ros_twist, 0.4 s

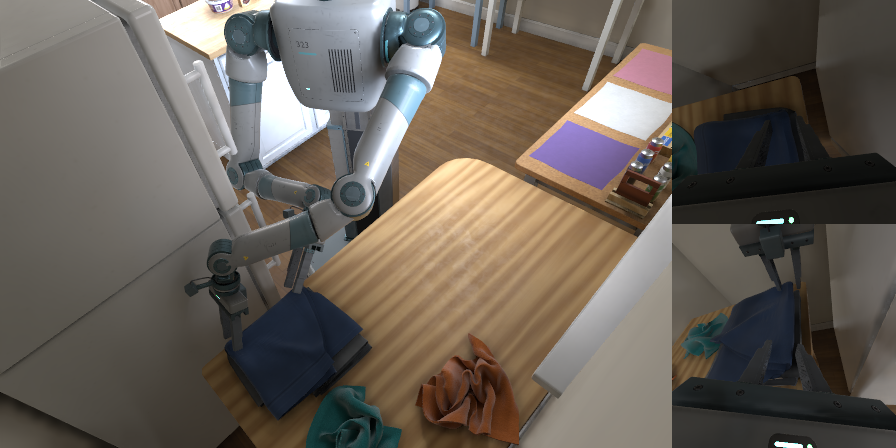R 556 -28 854, 81 -12 -58, -45 -75 -48, 45. L 745 -130 850, 40 -2 -92, -51 -84 -20, 45. Base. Camera 1097 403 1882, -58 -28 -76, -30 95 -12

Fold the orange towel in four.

right_twist: {linear: {x: -0.026, y: 0.038, z: 0.120}, angular: {x: 0.00, y: 0.00, z: 0.00}}
right_gripper: {position: 0.045}
left_twist: {linear: {x: -0.026, y: 0.040, z: 0.118}, angular: {x: 0.00, y: 0.00, z: 0.00}}
left_gripper: {position: 0.045}
cmd_vel: {linear: {x: 0.000, y: 0.000}, angular: {z: 0.000}}
